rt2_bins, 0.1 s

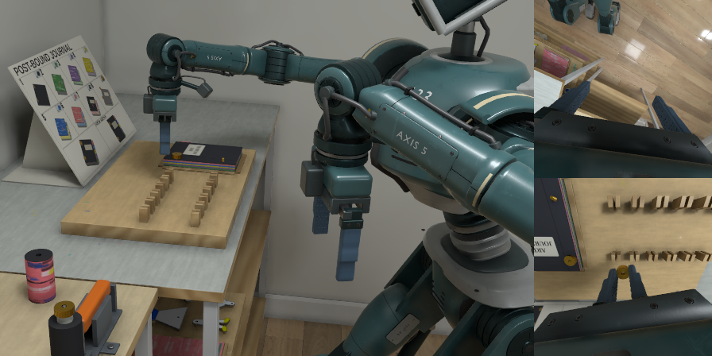R 513 -326 117, 1 0 -100, 4 100 0, 20. L 320 305 201, -1 -2 -100, 0 100 -2, 110. Base. Camera 551 1015 586, -18 -91 -37, -98 17 5

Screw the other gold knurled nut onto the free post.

0 112 118 128 128 128 136 255 128 128 128 128 128 128 0 128 128 128
